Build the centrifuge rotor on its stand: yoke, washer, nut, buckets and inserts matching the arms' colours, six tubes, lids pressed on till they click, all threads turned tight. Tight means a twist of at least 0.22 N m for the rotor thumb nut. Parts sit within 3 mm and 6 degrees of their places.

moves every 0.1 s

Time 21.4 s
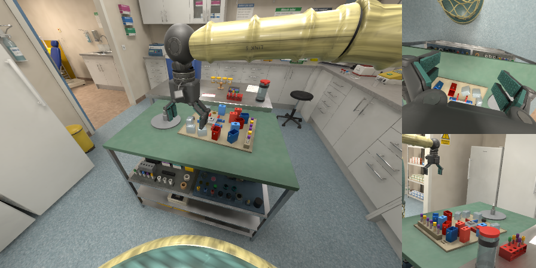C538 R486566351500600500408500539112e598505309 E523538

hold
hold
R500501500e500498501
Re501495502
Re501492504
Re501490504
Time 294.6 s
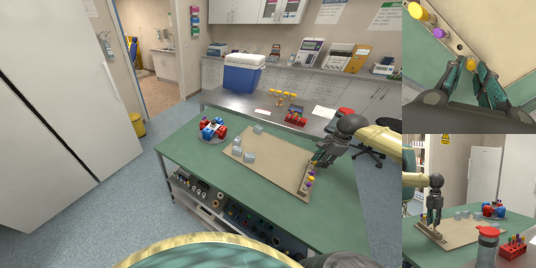C539 R648638361500600499520501598030e680580245 E488540

R500505500
Re499486498
Re499486498
Re499488498
Re499490498
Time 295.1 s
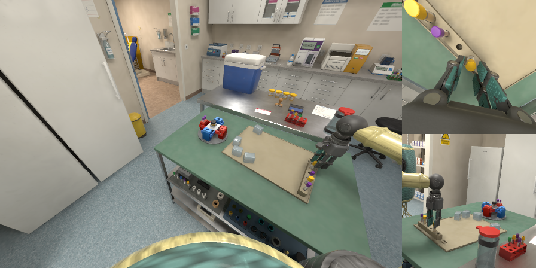C539 R648638361499600500520501598030e680579245 E488540

Re499490498
Re499490498
R499499499
hold
R499499500
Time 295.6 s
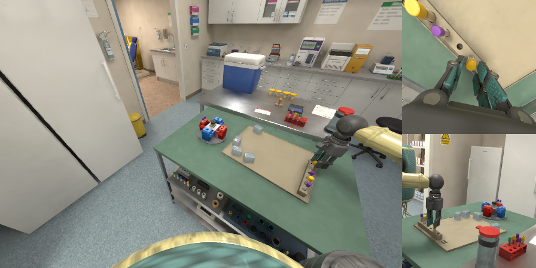C539 R648638360499600499520501598030e679579245 E488540

Re499490499
hold
hold
R498499500
R498498500
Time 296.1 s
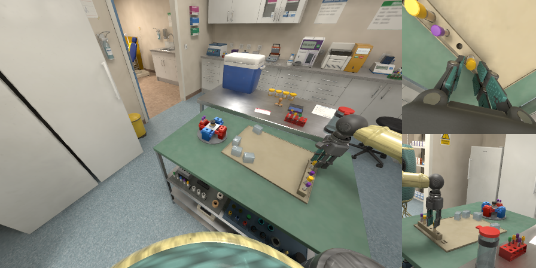C539 R647638360500600500520501598030e679577245 E488540

R498499500501500499483
hold
R499500500500500500500
hold
hold
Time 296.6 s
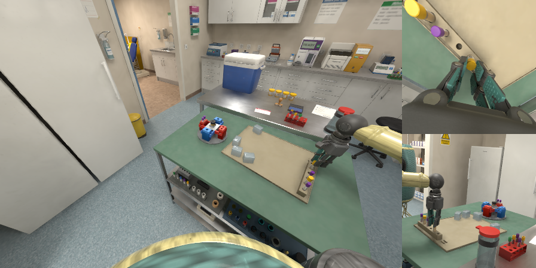C539 R647638360500600500520500598019e679577245 E488540

R500500499500500500493
R500496499500500500504
R499490500
R498480501
R498468501
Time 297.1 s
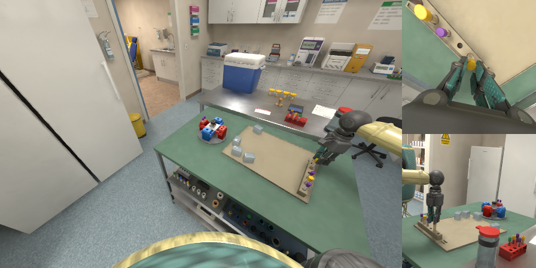C539 R648632361500600500520500598019e679577245 E488540

R495459502
R490455504500501500500
R484459507
R480467509
R475478512
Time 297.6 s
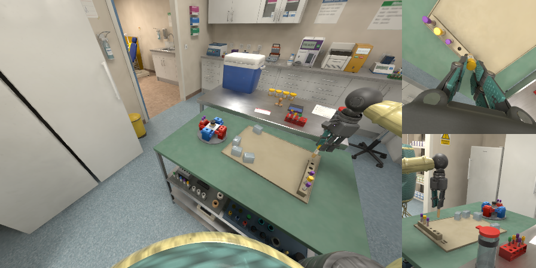C539 R640611364500600500521500598019e678578252 E488540

R470489514499501500500
R464496516
R459500519500501500500
R455501521501501500500
R452501523501501500500
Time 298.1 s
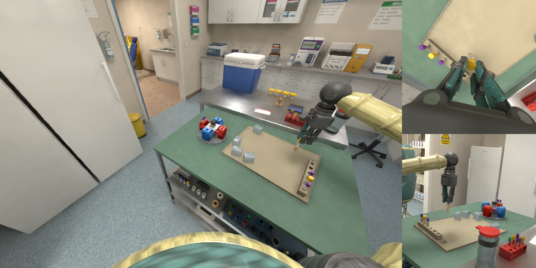C539 R620609373500600500523500597019e677577270 E488540

R449501524500501500500
R448501525500502501500
R449501525
R450500524e484501545
R450500524501501500500e482503546
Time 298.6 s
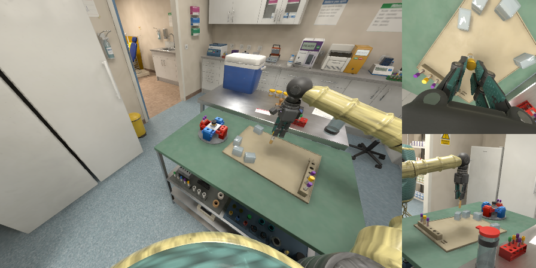C539 R595608387500600500525500597019e672575296 E488540

R451501525500502500500
R451501525
R449501525501501501500
R447499524501501500500
R447499523501501500500e468501545
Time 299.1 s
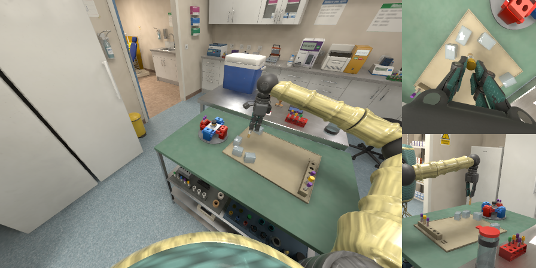C539 R568609400500600499528501596019e658575321 E488540

R448499524501502500500e467503543
R449500524
R448500524
R448501524501501500500
R449499523501502500500
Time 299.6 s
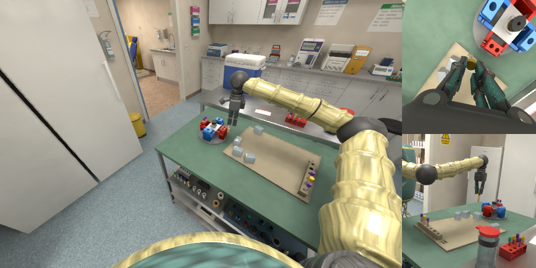C539 R540610413500600500530500595019e638575343 E488540

R453499522e462501531
R457499520
R462500518501501501500
R467499515
R472499513500501500500
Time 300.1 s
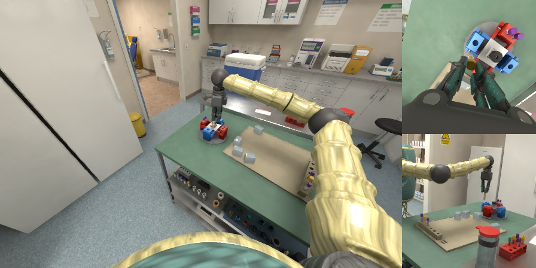C539 R519609423500600500532500595019e619574357 E488540

R478500510
R483502508
R488503505
R493503503
R496504501
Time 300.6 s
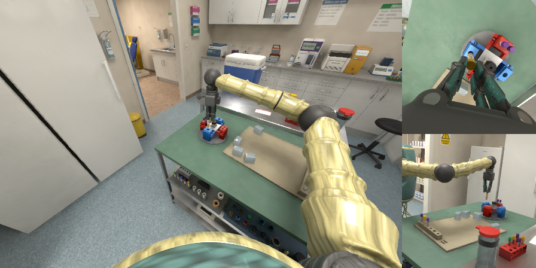C539 R512611427500600499532500595019e611574362 E488540

R498503500
R500502500
hold
hold
R499500499
